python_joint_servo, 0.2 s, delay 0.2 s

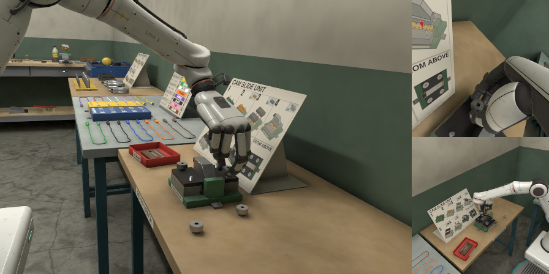R joints -25 26 90 -63 84 85, 652 136 83, 1 1 -100, 37 -93 0, 17, tips 21 46 176, 34 84 178, 8 84 177, -14 61 80, -31 59 72. Torso joints 457. Base. Camera 316 -655 389, 32 91 -26, 95 -32 4
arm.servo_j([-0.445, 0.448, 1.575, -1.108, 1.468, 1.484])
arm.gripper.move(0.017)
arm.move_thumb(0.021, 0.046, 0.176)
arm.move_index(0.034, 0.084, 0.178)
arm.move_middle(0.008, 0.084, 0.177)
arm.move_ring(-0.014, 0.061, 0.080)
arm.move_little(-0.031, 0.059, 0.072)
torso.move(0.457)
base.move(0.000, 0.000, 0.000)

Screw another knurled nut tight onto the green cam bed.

arm.servo_j([-0.416, 0.705, 1.173, -1.195, 2.089, 1.599])
arm.gripper.move(0.002)
arm.move_thumb(0.024, 0.062, 0.171)
arm.move_index(0.032, 0.076, 0.175)
arm.move_middle(0.008, 0.078, 0.175)
arm.move_ring(-0.015, 0.061, 0.079)
